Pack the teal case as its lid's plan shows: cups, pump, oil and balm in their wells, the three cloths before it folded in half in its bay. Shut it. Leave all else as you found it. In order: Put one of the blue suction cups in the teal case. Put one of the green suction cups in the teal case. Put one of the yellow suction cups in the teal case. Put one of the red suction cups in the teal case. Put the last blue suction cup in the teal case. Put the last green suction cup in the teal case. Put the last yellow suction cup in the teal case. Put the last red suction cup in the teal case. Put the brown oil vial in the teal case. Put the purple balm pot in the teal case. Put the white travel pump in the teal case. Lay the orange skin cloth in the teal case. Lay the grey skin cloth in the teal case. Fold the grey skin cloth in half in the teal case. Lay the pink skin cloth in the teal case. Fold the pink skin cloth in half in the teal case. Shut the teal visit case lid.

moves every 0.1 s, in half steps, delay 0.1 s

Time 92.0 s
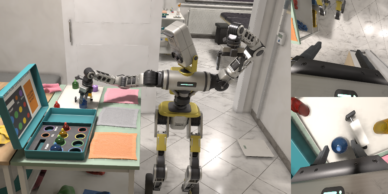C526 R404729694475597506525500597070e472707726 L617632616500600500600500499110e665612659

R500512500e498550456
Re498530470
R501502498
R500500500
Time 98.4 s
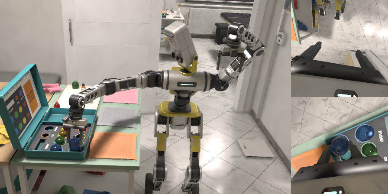C526 R420721558496597475401500516054e453675637 L617632616500600500600500499110e665612659

R500524500498500499500
R500524500
R499524502e496500503
R500524500
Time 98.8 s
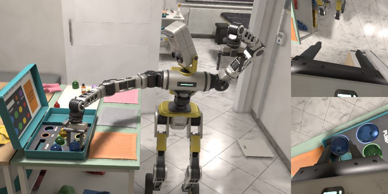C526 R420727558496597474401500516054e453677637 L617632616500600500600500499110e665612659

R500522500
R500518500
R500510500
hold
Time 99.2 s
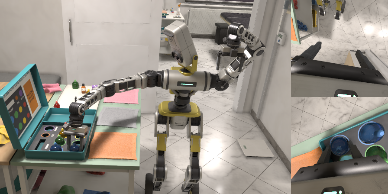C526 R420730558496597474401500516054e452677638 L617632616500600500600500499110e665612659

hold
hold
R500502500500500500506
hold
R500500500
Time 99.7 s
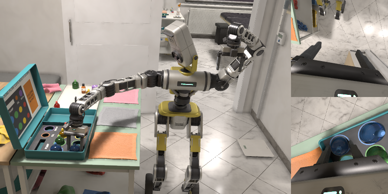C526 R420731558496596474401500516060e452678638 L617632616500600500600500499110e665612659

hold
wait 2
R500488500
R500476500
R500462500
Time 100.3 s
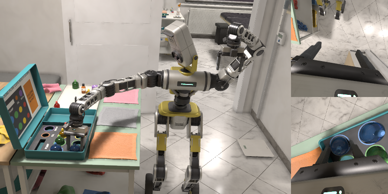C526 R420730558496597474401500516060e452677638 L617632616500600500600500499110e665612659

R500452500
R500448500
R499448502500502500503
R495454518501512503500
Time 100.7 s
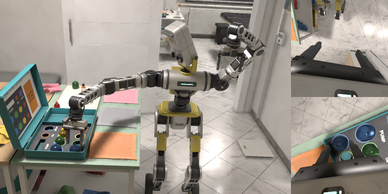C526 R420719558496596474401500516060e453673637 L617632616500600500600500499110e665612659

R490464540501522503500
R483480568498526504500
R477494587498526504500
R474500597498526504500
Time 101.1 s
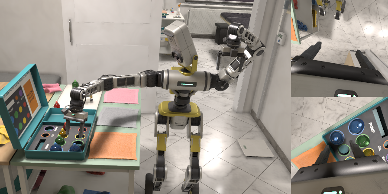C526 R417712569489596475405498532063e445672653 L617633616500600500600500499110e665612659

R474500597498524504500
R474500597498524504500
R473502599498526504500
R473500599499526502500e497506588
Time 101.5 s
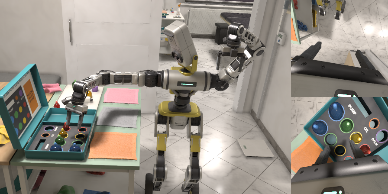C526 R412712588482595475412496547063e442673669 L617632616500600500600500499110e665612659

R474500597499524502500e504508583
R474500597500524504500e507506581
R474500597500526504500e513504579
R474502597498526504500e516504576
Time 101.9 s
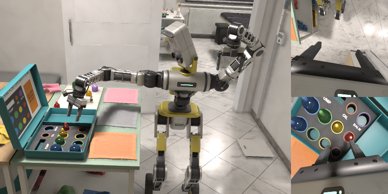C526 R405712612474594479425494565063e444674693 L617632616500600500600500499110e664612658

R472500596498526504500e520504574
R473500599498526504500e527506569
R473500599500526504500e528506567
R473500599500526504500e528506558
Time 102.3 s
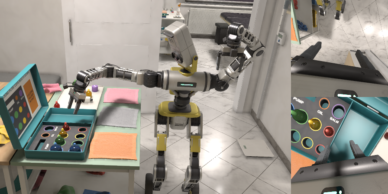C526 R399712634467593483439493579063e449675708 L617632616500600500600500499110e665612659

R474500597498524504500
R476500598498524504500
R475500600498526504500e533502549
R475500600498526504500e535510545
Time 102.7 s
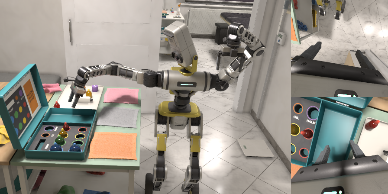C526 R394712655462592489456493589063e457676721 L617632616500600500600500499110e665612659

R473500599500526504500e533510540
R474500597500526504500
R476500598498526504500
R479500600498524504500
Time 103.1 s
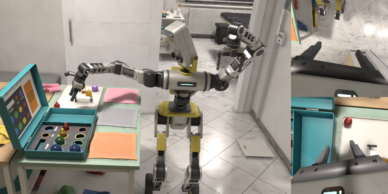C526 R388712677457590496475493596063e464677729 L617633616500600500600500499110e665612659

R483502597500524504500e529508526
R484502595500524504500e528512524
R484502595498522504500
R485500598498522504500e521516516
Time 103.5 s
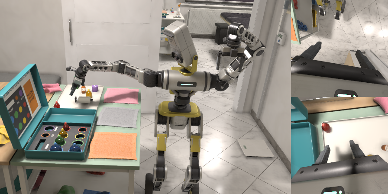C526 R384713698455589503492493599063e470679734 L617633616500600500600500499110e665612659

R485500598500524504500e512546504
R485502598500524504500e504564493
R485504598498524504500e501554489
R486502596498522504500e499528493
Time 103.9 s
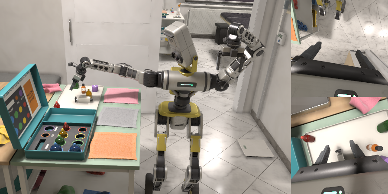C526 R381713720453588509510495599063e472690734 L617632616500600500600500499110e665612659

R486502596500522504500e503508499
R486502596500524504500e499492502
R485502598500524504500e496486500
R486500596500524504500
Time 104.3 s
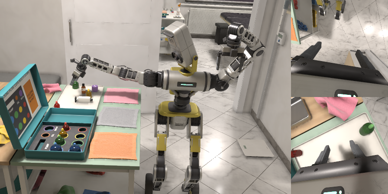C526 R378713741453587516527497596063e471689734 L617632616500600500600500499110e665612659

R486500596500524504500
R484500595498522504500
R483500593498522504500
R486506570500522504500
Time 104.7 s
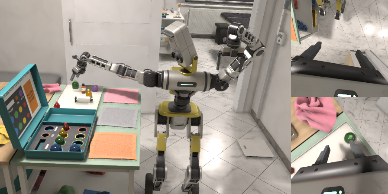C526 R375714763455586523544499590063e466682731 L617632616500600500600500499110e665612659

R491512543502520505500
R494508520501512503500
hold
hold
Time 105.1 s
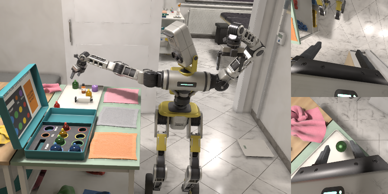C526 R374716771456585528554500584063e464680728 L617632616500600500600500499110e665612659

R500500500
hold
hold
R500524500
R501548503501500503500
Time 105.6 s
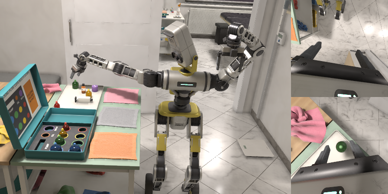C526 R373716771456585528554500584063e463681728 L617632616500600500600500499110e665612659

R501560503
R500554500
R500538500
R502522501
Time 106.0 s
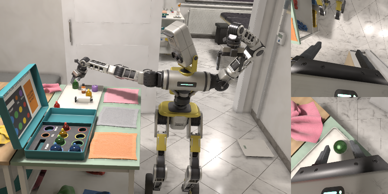C526 R373728771455585529554500584063e465687728 L617632616500600500600500499110e665612659

R502514501
R500512500
hold
hold
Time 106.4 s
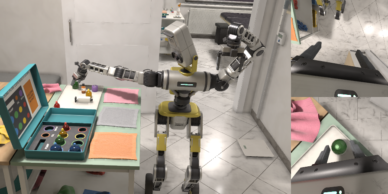C526 R374731771455585529554500584063e465689728 L617632616500600500600500499110e665612659

R500500500500500500497
hold
R500500500500500500497
hold
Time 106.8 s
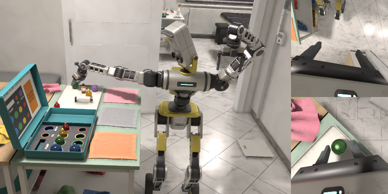C526 R374731771455585529554500584058e465689728 L617632616500600500600500499110e665612659

R500500500500500500497
hold
R500500500500500500497
hold
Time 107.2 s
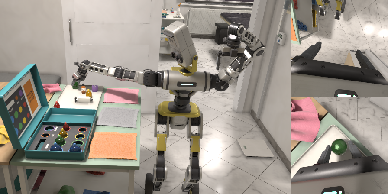C526 R374731771455585529554500584052e465689728 L617632616500600500600500499110e665612659

R500500500500500500497
hold
R500500500500500500497
hold
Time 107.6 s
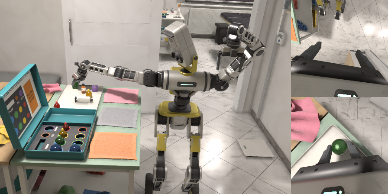C526 R374731771455585529554500584046e465689728 L617632616500600500600500499110e665612659

R500500500500500500497
hold
R500500500500500500497
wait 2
R500488500
R500472500
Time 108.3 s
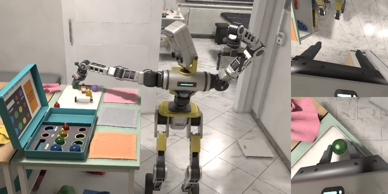C526 R373730771455585529554500584045e465688728 L617632616500600500600500499110e665612659

R500452500
R500438500
R500432500e493468501
R502434496e497474501
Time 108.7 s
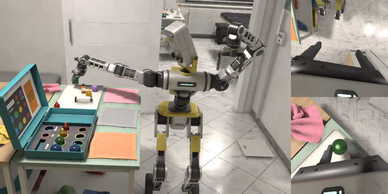C526 R373720771455585529554500584045e465684729 L617632616500600500600500499110e665612659

R508446480500492500500
R516460461500486500500
R517480437500484500500
R512494416500482500500
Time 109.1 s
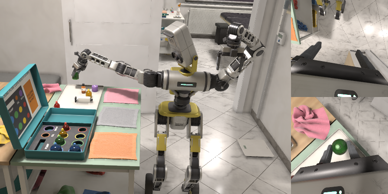C526 R376709763453584525547500588045e470683733 L618632616500600500600500499110e665612659

R511502406498482499500
R511502406499484497500e511540497
R511502406500484500500e501546489
R507502404500482500500e498538487
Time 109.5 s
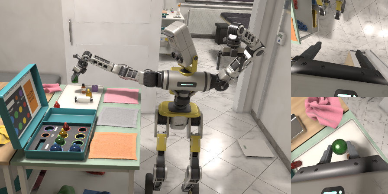C526 R378709745450585520536500593045e472689734 L617632616500600500600500499110e665612659

R511502406498482499500e497526489
R510500404498482499500
R511500406500482500500
R511500406500482500500
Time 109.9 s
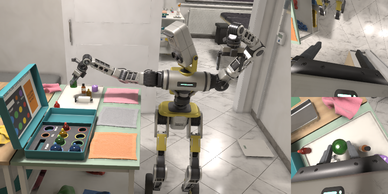C526 R381709722448584512522500598045e472696732 L617632616500600500600500499110e665612659

R511500406498484499500e486512484
R511500406498484499500e482512479
R511500406500482500500e481506481
R511500406500482500500e481502481
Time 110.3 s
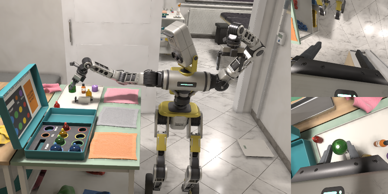C526 R383709704447585506511500599045e469697729 L617632616500600500600500499110e665612659

R511500406498482499500e477498479
R511500406498482499500e475498475
R512500407500482500500e474500473
R513500405500482500500e473496470
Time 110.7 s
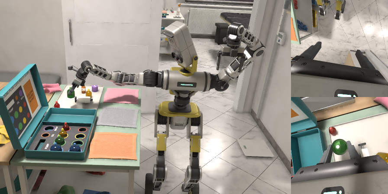C526 R386709681447585498496500600045e463697723 L617632616500600500600500499110e664612659

R520500406500484500500e475494471
R527500406500484500500e476494472
R531502406500482500500e476494469
R531502406498482499500e475492466
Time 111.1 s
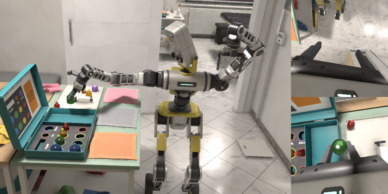C526 R391709660447585491483499599045e458696717 L617632616500600500600500499110e665612659

R531500406498482499500e474490464
R530500405500482500500e472484463
R530500405500482500500e472484458
R531500406500482500500e472482454
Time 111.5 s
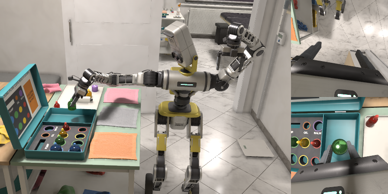C526 R398709639449585484470500595045e452693708 L617632616500600500600500499110e665612659

R531500406500482500500e473478452
R531502406500482500500e475478449
R531500406498482499500
R531500406498482499500
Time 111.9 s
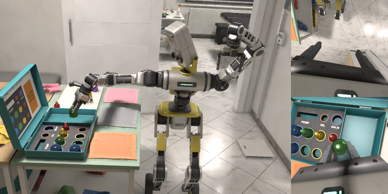C526 R405710618452585477457500590045e446688697 L617632616500600500600500499110e665612659

R531500406500482500500
R531500406500482500500
R531500406500482500500
R533502407498482499500
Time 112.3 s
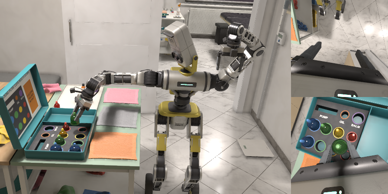C526 R411710600455585472447500585045e443681687 L617632616500600500600500499110e665612659

R533500407498482499500
R529502409500484500500
R523518426499484502500
R515536449499486502500
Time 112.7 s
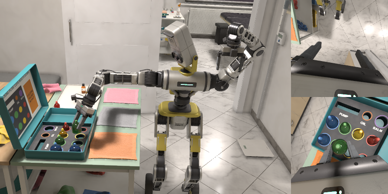C526 R418712578459585466435500576045e442673669 L618633616500600500600500499110e665612659

R506538476500492500500
R501528494
R500514500
R499506502
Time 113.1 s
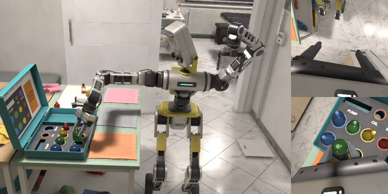C526 R419718575461585465433500574045e442673667 L617632616500600500600500499110e665612659

hold
hold
hold
R500512500498498499500
R500524500
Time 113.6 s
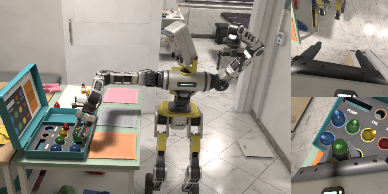C526 R419718575461585464433500574045e442673667 L617632616500600500600500499110e665612659

R500528500
R500524500
R500524500
R500524500
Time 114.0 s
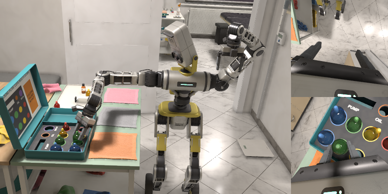C526 R419724575461585464432500574045e442674667 L617632616500600500600500499110e665612659

R500524500
R500522500
R500518500
R500512500
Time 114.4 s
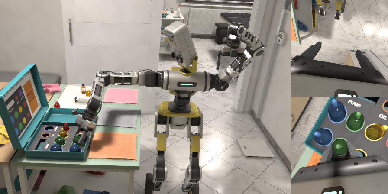C526 R419729575461585464432500574045e442674667 L617632616500600500600500499110e665612659

hold
hold
hold
R500500500500500500506
hold
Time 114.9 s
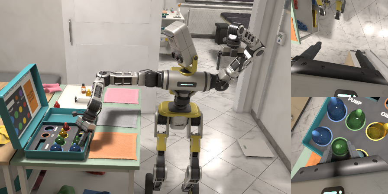C526 R419730575461585464432500574045e442674667 L617632616500600500600500499110e665612659

hold
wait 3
R500494500
R500482500
R500464500
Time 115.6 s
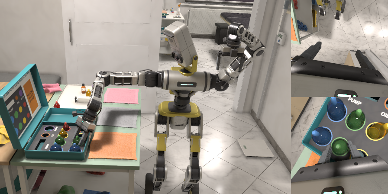C526 R419729575461585464432500574051e442674667 L617632616500600500600500499110e665612659

R500444500
R502432501
R500428500
R500446500
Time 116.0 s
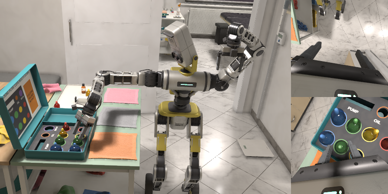C526 R419717575461585464432501573051e442673667 L617632616500600500600500499110e665612659

R500474500
hold
hold
hold
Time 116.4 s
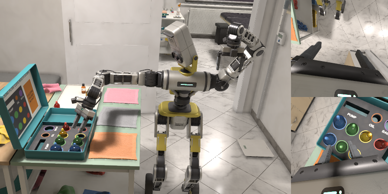C526 R419711575461585464432501574051e442672667 L617632616500600500600500499110e665612659

B504500500
B514500500
B529500500
B543500500
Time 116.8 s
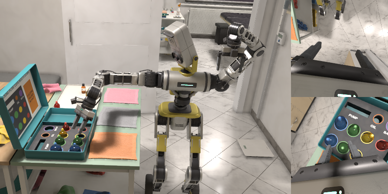C526 R419711570461585463432501574051e442672661 L617632611500600500600500499110e665612653

B553500500
B557500500
B557500499
B553500499
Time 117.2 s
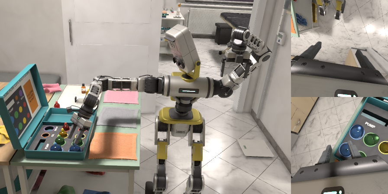C526 R419712545461585464432500574051e442672637 L617633586500600500600500499110e664612628

B545500500
B532500500
B517500500
B504500497
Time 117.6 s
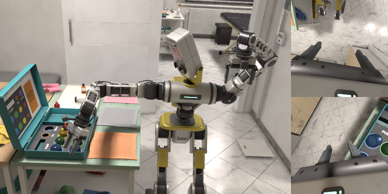C526 R418712530461585464432500574051e442672622 L617633570500600500600500499110e664612613

B498500488
B498500474
L498500499 B500500461
R497502501 B501500449
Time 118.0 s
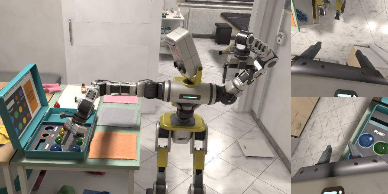C526 R413711539459585466436500577051e441672628 L613632569500600500600500494110e663612610

L498500499 B501500440
R499500504 B500500433
B500500428
B500500426
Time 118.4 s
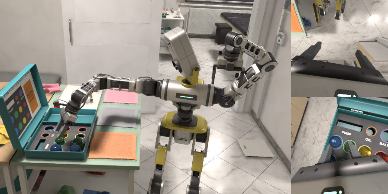C526 R396712572454585474452500588051e441673651 L598632562500600500597500475110e656612595

B500500427
B500500430
B500500436
B500500445
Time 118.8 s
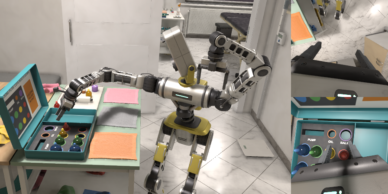C526 R384712612449585485472501596051e446673680 L580632559500600500589500454110e643612577

B500500456
R500500498 B500500467
B500500480
R500500496 L502500500
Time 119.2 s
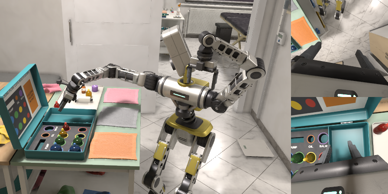C526 R382712635448585491484501599051e452673697 L569632558500600500583500444110e633612568

hold
hold
R500500500
L500500500
hold
